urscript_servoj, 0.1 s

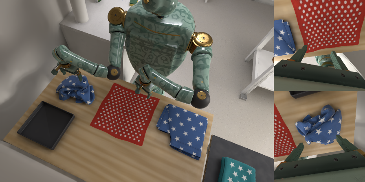R joints 60 -19 61 114 51 155 33, 382 -423 174, 0 0 -100, 0 -100 0, 110. L joints 88 19 -97 125 111 -105 117, 303 34 162, 0 -1 -100, -38 -93 1, 80. Torso joints 358. Base. Camera 827 155 1090, -48 -15 -86, -38 92 5
servoj([1.0490, -0.3291, 1.0717, 1.9924, 0.8929, 2.7077, 0.5838]) # right
rq_move(0) # right
servoj([1.5368, 0.3388, -1.6875, 2.1873, 1.9435, -1.8254, 2.0502]) # left
rq_move(70) # left
set_torso([0.358])
set_base([0.000, 0.000, 0.0000])

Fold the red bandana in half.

servoj([1.0468, -0.3289, 1.0705, 1.9926, 0.8944, 2.7079, 0.5848]) # right
servoj([1.4870, 0.4106, -1.6912, 2.2710, 1.9108, -1.8559, 1.9211]) # left
rq_move(86) # left
set_base([0.000, 0.000, 0.0001])
